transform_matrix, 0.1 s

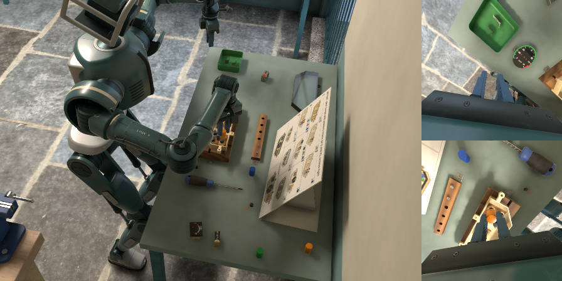R 422 -20 119, 0 -1 -100, -73 -68 1, 20. L 270 450 150, 1 0 -100, 46 -89 1, 22. Base. Camera 579 -1102 1256, -12 66 -74, 98 21 3
right matrix: 0.683 -0.730 -0.005 0.422 -0.730 -0.683 -0.010 -0.020 0.004 0.010 -1.000 0.119; gripper: 0.020
left matrix: 0.889 0.458 0.011 0.270 0.459 -0.889 0.000 0.450 0.010 0.005 -1.000 0.150; gripper: 0.022
base: 0.000 0.000 0.000

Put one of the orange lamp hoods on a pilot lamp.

right matrix: 0.694 -0.720 -0.003 0.424 -0.720 -0.694 0.003 -0.012 -0.004 0.000 -1.000 0.113; gripper: 0.016
left matrix: 0.889 0.459 0.011 0.270 0.459 -0.889 -0.001 0.450 0.010 0.006 -1.000 0.150
